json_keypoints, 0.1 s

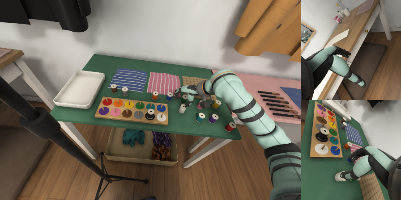R 509 -322 85, 0 0 -100, 92 38 0, 48, tips 13 9 105, 18 70 105, 3 70 106. L 432 528 167, 0 -1 -100, -71 -70 0, 81, tips 13 10 103, 18 -89 104, 3 -89 105. Base. Head -20 32. Camera 240 -30 485, 59 -29 -75, -32 -94 11
{"right": {"points": [508.9, -322.1, 204.6, 477.2, -334.9, 84.6, 540.2, -308.9, 84.6], "thumb": [12.7, 9.1, 104.8], "index": [18.2, 69.9, 105.2], "middle": [3.0, 69.9, 105.8]}, "left": {"points": [431.3, 528.9, 287.3, 396.0, 492.8, 167.4, 467.4, 563.7, 167.2], "thumb": [12.7, 10.3, 103.3], "index": [17.8, -89.0, 104.3], "middle": [3.4, -89.5, 105.3]}, "base": [0.0, 0.0, 0.000], "head": [-0.347, 0.559]}

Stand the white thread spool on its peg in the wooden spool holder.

{"right": {"points": [508.4, -339.3, 193.3, 476.6, -352.5, 73.5, 539.7, -326.6, 73.2], "thumb": [12.8, 8.7, 104.3], "index": [18.1, 70.4, 105.2], "middle": [3.1, 70.0, 105.7]}, "left": {"points": [431.3, 529.0, 287.0, 395.9, 493.0, 167.1, 467.3, 563.9, 166.9]}, "head": [-0.346, 0.560]}
